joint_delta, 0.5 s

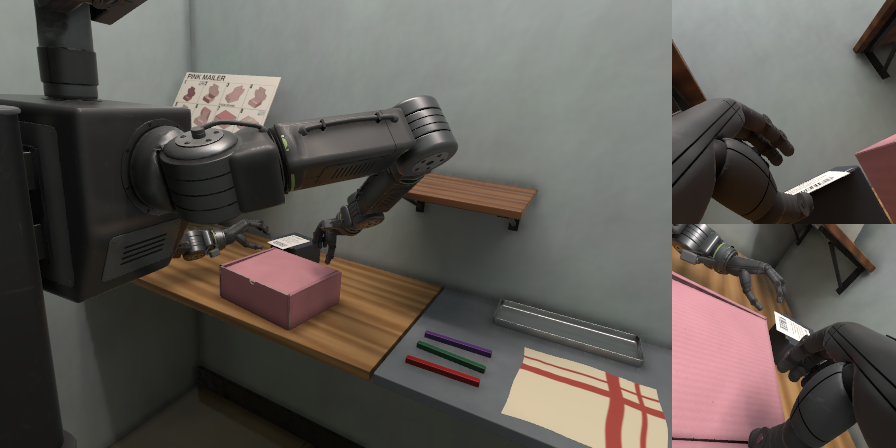R joints 108 42 -140 96 6 10 94, 555 -137 154, 8 25 -97, 60 76 24, 52, tips 13 7 104, 18 72 106, 3 72 105, -10 72 102, -23 74 92. L joints 33 19 -33 52 -16 33 60, 680 120 99, 63 -62 -47, -49 15 -86, 34, tips 13 -16 104, 18 -62 105, 3 -63 105, -11 -63 102, -23 -65 92. Torso joints 761. Base. Camera -332 -563 528, 87 39 -29, 42 -90 7

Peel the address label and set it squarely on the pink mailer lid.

R540494477512512508512501t500500500i500501500r500500500l500500500 L500500501501497500502500t500500500m500500500r500500500l500500500 T481 B500500500
